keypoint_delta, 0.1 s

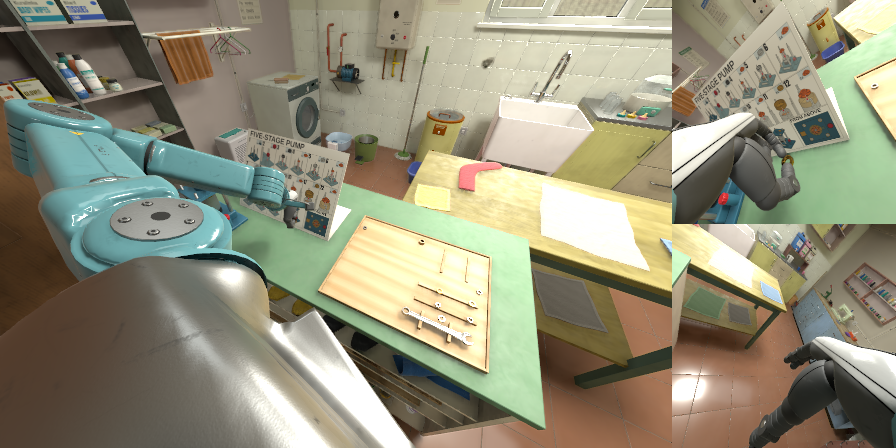R 536 316 -240, 0 100 0, 92 0 39, 96, tips 15 -12 123, 21 106 124, 4 106 125. L -128 465 482, 0 100 -1, 2 -1 -100, 4, tips 18 -32 107, 18 -59 108, 6 -44 63. Base. Head 53 45. Camera 1458, 0 70 71, 100 0 0

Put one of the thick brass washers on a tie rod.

R500500500 L452490529501500505497500496t500494497i501507497m500500500 B500500500
